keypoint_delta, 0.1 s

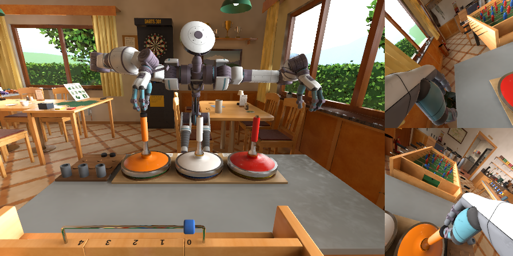R -234 163 879, -1 100 0, -25 -1 -97, 11, tips 22 46 152, 30 71 154, 6 85 154. L 607 171 964, 1 100 1, -35 0 94, 50, tips 22 -23 153, 30 -93 155, 6 -94 154. Base. Camera 505, 0 29 96, 100 -1 0

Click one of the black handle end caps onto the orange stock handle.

R500502500501500504499500496t500498501i500501501m500497500 L500500500499500505502500496t500500500i500500500m500500500 B500500500
